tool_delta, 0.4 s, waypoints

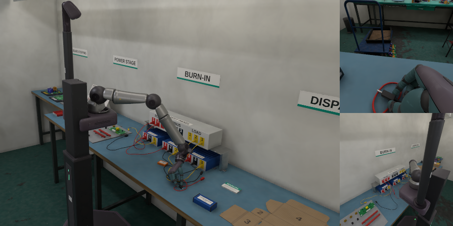R 105 870 1397, 33 82 -47, -82 0 -57, 2, tips 16 35 125, 15 62 125, 6 44 75, -10 40 66, -22 39 60. Base. Camera 887, 2 29 96, 100 -5 0

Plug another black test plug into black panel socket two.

R479500460500500500498t501517493i503483494m500500495r500500495l502500495 B500500500
